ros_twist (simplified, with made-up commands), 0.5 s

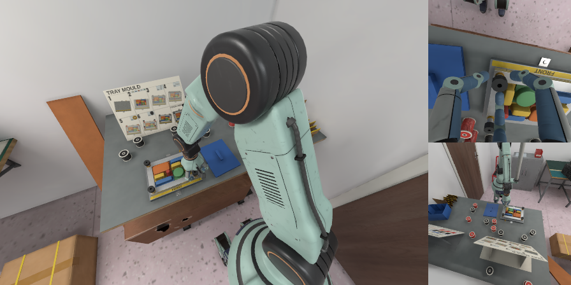R 364 131 888, -1 0 -100, 35 94 0, 44, tips 0 -30 147, 26 15 147, -26 15 147. Base. Head -25 52. Camera 41 178 1521, 56 -26 -79, -42 -91 0

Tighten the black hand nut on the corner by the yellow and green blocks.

twist: {linear: {x: 0.003, y: 0.001, z: -0.002}, angular: {x: -0.01, y: -0.02, z: -0.02}}
gripper: {position: 0.020}
thumb: {thumb_x: 0.000, thumb_y: 0.024, thumb_z: 0.001}
index: {index_x: -0.022, index_y: -0.012, index_z: 0.000}
middle: {middle_x: 0.020, middle_y: -0.012, middle_z: 0.000}
cmd_vel: {linear: {x: 0.000, y: 0.000}, angular: {z: 0.000}}
head: {pan: 0.00, tilt: 0.00}
